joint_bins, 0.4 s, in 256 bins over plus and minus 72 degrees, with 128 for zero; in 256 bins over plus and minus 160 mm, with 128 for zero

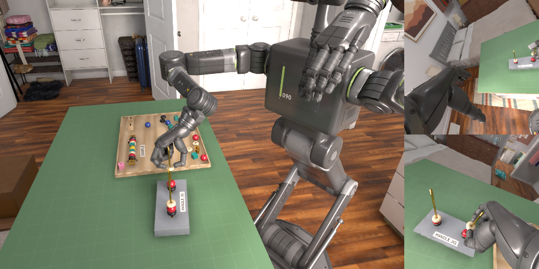R joints 88 37 -93 112 44 -86 119, 516 -116 113, 18 25 -95, 82 -57 0, 11, tips 18 28 107, 18 64 109, 7 44 65, -10 41 58, -22 41 52. L joints 132 54 -76 112 98 -105 60, 363 219 438, 0 0 -100, -100 0 0, 96, tips 15 12 123, 21 -106 124, 4 -106 125, -13 -107 122, -28 -104 102. Torso joints 313. Base. Camera 887 484 643, -55 -66 -51, -77 64 0

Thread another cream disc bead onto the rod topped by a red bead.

122 127 126 126 121 131 130 0 128 128 128 128 128 128 128 128 128 128 128 128 128 128 128 128 128 128 128 128 128 128 255 128 128 128 128 128 128 128 128 128 128 128 128 128 128 128 128 128 128 128
